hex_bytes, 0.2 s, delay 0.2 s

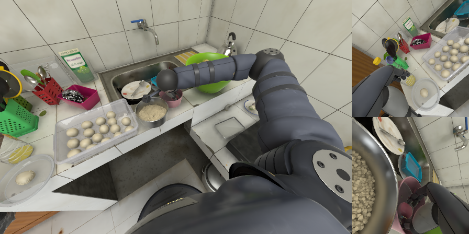R -2 412 455, 40 90 17, -38 0 92, 32, tips 21 24 125, 21 69 126, 5 73 126, -10 37 59, -21 38 54. L -431 214 29, 0 100 0, 41 0 -91, 96, tips 15 12 123, 21 -106 124, 4 -106 125, -13 -107 122, -28 -104 102. Head -24 52. Camera 637, 0 79 62, 100 0 0

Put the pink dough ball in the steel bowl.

800800800800800800B657FF8138008007EE800800800800800800800800800800800800800800800800000800800800800800800800800800800800800800800800800800
